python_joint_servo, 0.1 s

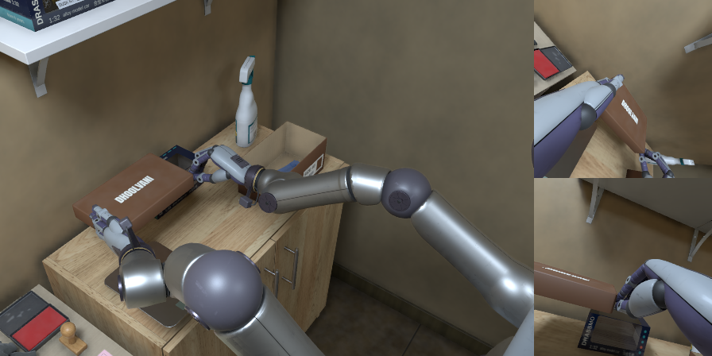R joints -32 69 64 3 -29 -2, 741 210 166, 54 57 -62, 67 15 73, 0, tips 16 47 137, 23 59 138, 6 57 138, -12 56 134. L joints 19 18 121 -36 -33 112, 605 374 237, 73 -68 -8, -59 -68 43, 33, tips 61 -114 82, 33 -158 106, 6 -170 111, -22 -161 106. Camera -213 522 1007, 67 -36 -65, -45 -89 3
right.servo_j([-0.560, 1.196, 1.117, 0.053, -0.499, -0.034])
right.gripper.move(0.000)
right.move_thumb(0.016, 0.047, 0.137)
right.move_index(0.023, 0.059, 0.138)
right.move_middle(0.006, 0.057, 0.138)
right.move_ring(-0.012, 0.056, 0.134)
left.servo_j([0.332, 0.311, 2.113, -0.630, -0.572, 1.947])
left.gripper.move(0.033)
left.move_thumb(0.061, -0.114, 0.082)
left.move_index(0.033, -0.158, 0.106)
left.move_middle(0.006, -0.170, 0.111)
left.move_ring(-0.022, -0.161, 0.106)

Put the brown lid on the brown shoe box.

right.servo_j([-0.500, 1.139, 1.222, -0.059, -0.539, 0.052])
right.move_thumb(0.016, 0.051, 0.136)
right.move_index(0.023, 0.057, 0.137)
right.move_middle(0.005, 0.056, 0.137)
right.move_ring(-0.013, 0.057, 0.134)
left.servo_j([0.217, 0.328, 2.127, -0.456, -0.568, 1.835])
left.gripper.move(0.031)
left.move_thumb(0.060, -0.114, 0.082)
left.move_index(0.034, -0.158, 0.106)
left.move_middle(0.005, -0.166, 0.116)
left.move_ring(-0.021, -0.157, 0.110)
